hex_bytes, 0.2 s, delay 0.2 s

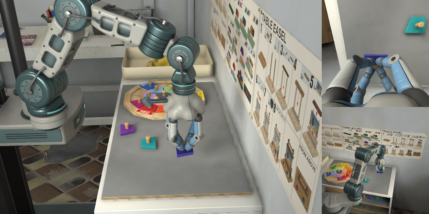R 47 563 866, 0 100 0, 67 0 74, 7, tips 0 -12 157, 14 0 157, 0 14 157, -12 0 157. Base. Camera 655, -2 46 89, 100 3 0

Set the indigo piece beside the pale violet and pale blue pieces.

A5792880A8058198ABFFF800800800800800800800800800800800800800800800
